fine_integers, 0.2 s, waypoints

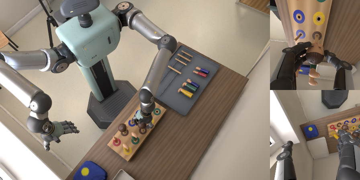R 431 -442 462, 0 0 -100, 0 100 0, 126, tips 0 -75 145, 23 74 147, 0 74 147, -23 74 147. L 554 -64 183, -3 -17 -99, 97 22 -6, 48, tips 0 34 145, 23 -19 146, 0 -32 146, -23 -26 147. Base. Camera 882 -292 1454, -37 24 -90, 64 76 -6
43091,-44160,46235,-13,-31395,-19,12610,0,-7532,14508,2303,7365,14673,0,7366,14673,-2303,7366,14673,55439,-6425,18316,18944,23865,-2279,4799,0,3357,14468,2303,-1882,14617,0,-3212,14639,-2303,-2580,14659,0,0,0

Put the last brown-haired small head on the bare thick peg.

43105,-44212,46211,-13,-31404,-4,12610,0,-7528,14510,2303,7360,14675,0,7360,14675,-2303,7360,14675,55487,-6471,17926,18912,23930,-2254,3431,0,1932,14183,2303,-1294,14425,0,-2369,14468,-2303,-1713,14469,-6,-27,-5
